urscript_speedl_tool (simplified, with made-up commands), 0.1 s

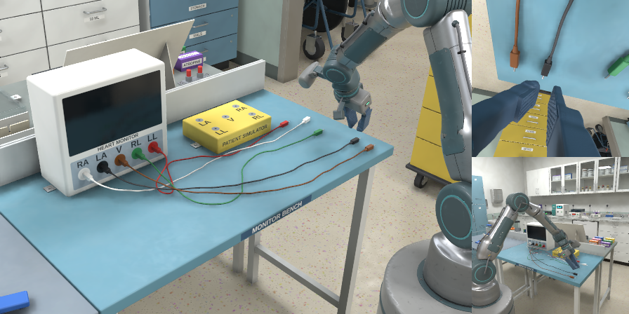R 353 746 1483, 32 85 42, -71 -8 70, 17. Base. Camera 805, 1 50 86, 100 -3 0

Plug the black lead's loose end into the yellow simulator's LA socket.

speedl(in_tool([0.063, -0.027, 0.059, 0.04, -0.01, 0.07]), a=5)
rq_move(207)
set_base([0.000, 0.000, 0.00])
